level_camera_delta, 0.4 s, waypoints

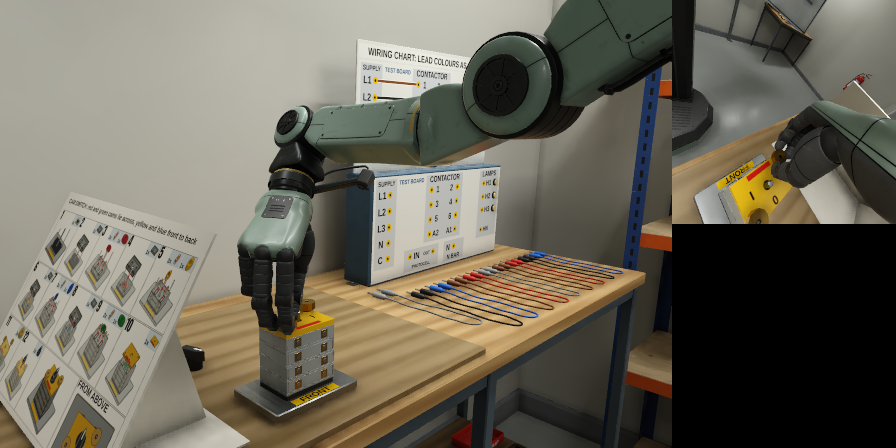R -62 255 687, 0 100 1, -29 1 -96, 17, tips 19 36 149, 30 74 150, 8 71 149, -14 50 70. Base. Camera 399, 0 19 98, 100 -2 0

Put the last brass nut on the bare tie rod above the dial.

R504501501500543500486t500503499i500498500m500500500r500499502 B500500500
